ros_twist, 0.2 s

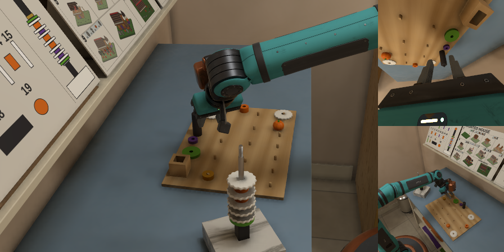R 638 -15 944, 30 -48 -82, 85 52 0, 39. Camera 423 1002 1564, 22 -83 -52, -97 -22 -7

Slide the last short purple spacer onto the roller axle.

twist: {linear: {x: 0.140, y: -0.145, z: -0.106}, angular: {x: -0.01, y: 0.01, z: -0.64}}
gripper: {position: 0.039}
